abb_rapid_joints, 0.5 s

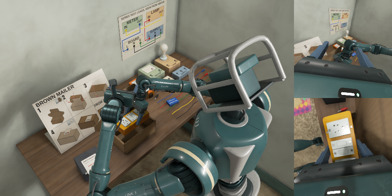R joints 63 14 -58 84 -108 88 -28, 502 28 147, 2 42 -91, 100 -6 0, 78. L joints 53 45 -25 125 -100 55 0, 465 86 423, 53 -83 -19, -85 -52 -11, 88. Torso joints 401. Base. Camera -137 601 1072, 50 -54 -68, -74 -67 -2
T_ROB_R: MoveAbsJ [62.8,14.1,-57.7,83.8,-108.5,87.9,-27.9], vmax, fine, tool0;
T_ROB_R: g_MoveTo 77.7;
T_ROB_L: MoveAbsJ [53.1,45.4,-24.8,124.9,-100.4,54.9,-0.5], vmax, fine, tool0;
T_ROB_L: g_MoveTo 87.6;
Set_torso [401.0];
Set_base [0.0,0.0,0.0];

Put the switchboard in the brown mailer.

T_ROB_R: MoveAbsJ [57.3,12.4,-60.0,79.1,-113.0,81.6,-32.0], vmax, fine, tool0;
T_ROB_R: g_MoveTo 63.0;
T_ROB_L: MoveAbsJ [54.1,44.6,-28.6,101.5,-79.2,69.1,-36.3], vmax, fine, tool0;
T_ROB_L: g_MoveTo 65.8;
Set_base [0.0,-0.1,0.0];
